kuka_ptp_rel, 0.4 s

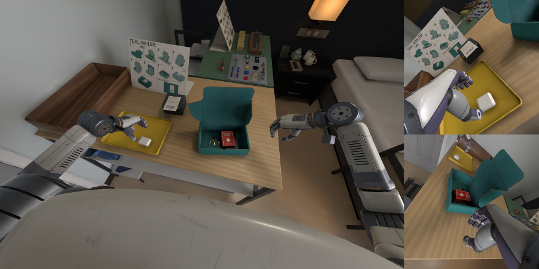R joints 24 44 -16 102 77 -85 -45, 498 -257 1028, -1 0 -100, 34 94 0, 31, tips 15 24 124, 21 70 125, 4 70 126, -12 70 122, -27 72 109. L joints -23 54 12 122 46 -59 14, 422 385 984, 0 0 -100, -99 13 0, 67, tips 15 -6 124, 21 -88 125, 4 -88 125, -12 -88 121, -27 -88 110. Torso joints 845. Base. Head 11 57. Camera 118 14 1543, 53 11 -84, 20 -98 0

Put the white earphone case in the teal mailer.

R: PTP_REL {A1 -0.09, A2 0.05, A3 0.06, A4 0.05, A5 0.03, A6 0.04, A7 -0.03}
R: GRIP(30.8)
L: PTP_REL {A1 1.13, A2 -3.85, A3 -5.73, A4 -5.90, A5 -4.23, A6 5.70, A7 -2.50}
L: GRIP(67.1)
